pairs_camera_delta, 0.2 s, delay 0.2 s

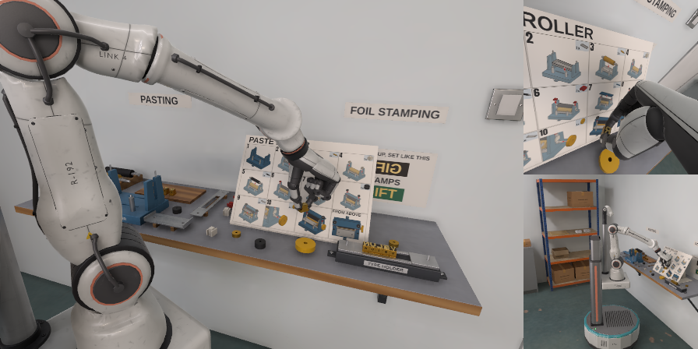R 120 80 797, -10 87 48, 90 -13 42, 3, tips 22 49 176, 23 84 177, 10 64 89, -15 60 80, -31 59 72. Base. Camera 452, 2 -95 -33

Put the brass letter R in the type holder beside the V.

position x=+64 y=+18 z=-29 rotation rx=+0.2 ry=-10.8 rz=-3.8 grip=-3 thumb thumb_x=+2 thumb_y=+13 thumb_z=-4 index index_x=+2 index_y=-12 index_z=-4 middle middle_x=+0 middle_y=+0 middle_z=+0 ring ring_x=+0 ring_y=+0 ring_z=+0 little little_x=+1 little_y=+0 little_z=+1 | base forward=+0 left=+0 turn_left=+0.0
